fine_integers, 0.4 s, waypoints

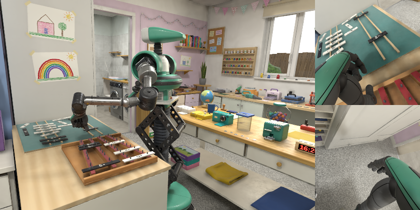R 316 -242 64, -24 -14 -96, 97 1 -24, 96, tips 15 -12 123, 21 106 124, 4 106 125, -13 107 122, -28 104 102. L 243 522 80, -13 -20 -97, -82 57 0, 16, tips 17 -25 107, 17 -69 108, 7 -43 74, -10 -40 66, -21 -39 60. Base. Camera -434 1376 442, 30 -93 -20, -95 -31 3
31608,-24201,6402,-21188,-21825,4130,9600,1499,-1206,12306,2110,10567,12423,397,10634,12532,-1252,10670,12162,-2813,10437,10222,24319,52231,7977,13526,-25965,1668,1615,1667,-2477,10650,1696,-6853,10823,654,-4331,7433,-1001,-3985,6620,-2108,-3917,5952,0,0,0

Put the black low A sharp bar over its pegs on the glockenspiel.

31592,-24190,6403,-21183,-21821,4127,9600,1492,-1200,12307,2112,10562,12425,393,10631,12533,-1256,10666,12164,-2816,10434,10224,35324,41855,8070,13678,-26025,1682,1613,1660,-2473,10649,1672,-6858,10821,655,-4327,7406,-1006,-4005,6528,-2075,-3920,5968,8,0,-2
